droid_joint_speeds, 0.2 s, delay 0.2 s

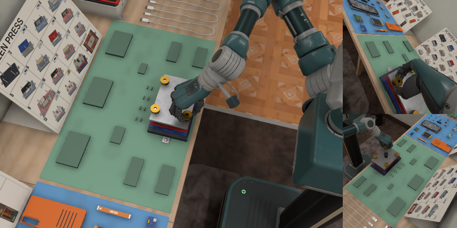R joints 116 51 -105 134 -105 61 -121, 426 -41 94, 0 0 -100, 85 53 0, 22, tips 15 26 124, 24 62 126, 7 63 125, -10 43 56, -22 42 51. Torso joints 589. Base. Camera 351 498 1051, 11 -48 -87, -97 -26 2

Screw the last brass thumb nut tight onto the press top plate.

[-0.03, 0.00, -0.02, 0.02, -0.05, -0.01, 0.03, 0.93, 0.000, 0.000, 0.000, 0.000, 0.000, 0.000, 0.000, 0.000, 0.000, 0.000, 0.000, 0.000, 0.000, 0.000, 0.000, 0.000, 0.000, 0.000, 0.00]
